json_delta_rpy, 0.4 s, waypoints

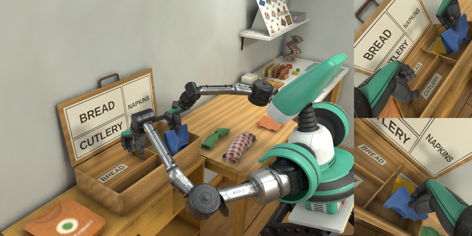R 638 83 958, -12 0 -99, 99 -1 -12, 0, tips 14 39 124, 19 54 126, 2 49 126, -12 47 122, -28 48 109. L 610 353 1002, 0 0 -100, -91 42 0, 34, tips 15 -22 124, 21 -71 125, 4 -71 125, -12 -72 121, -27 -74 109. Base. Camera -155 1133 1712, 53 -71 -46, -80 -60 0

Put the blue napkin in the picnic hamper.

{"right": {"position": {"x": 59.1, "y": 0.6, "z": -69.5}, "rotation": {"roll": 0.0, "pitch": -3.6, "yaw": 0.1}, "thumb": {"thumb_x": 4.7, "thumb_y": 30.0, "thumb_z": -14.3}, "index": {"index_x": 0.9, "index_y": -18.3, "index_z": -8.1}, "middle": {"middle_x": 2.9, "middle_y": -10.5, "middle_z": -5.9}, "ring": {"ring_x": 0.0, "ring_y": -0.1, "ring_z": 0.0}, "little": {"little_x": 0.1, "little_y": 0.0, "little_z": 0.0}}, "left": {"position": {"x": 0.0, "y": -0.1, "z": 0.1}, "thumb": {"thumb_x": 0.0, "thumb_y": 0.3, "thumb_z": -0.2}, "index": {"index_x": 0.0, "index_y": 0.1, "index_z": 0.0}, "middle": {"middle_x": 0.0, "middle_y": 0.1, "middle_z": 0.0}, "little": {"little_x": -0.5, "little_y": -0.2, "little_z": 0.5}}, "base": {"forward": 0.0, "left": 0.1, "turn_left": 0.0}}
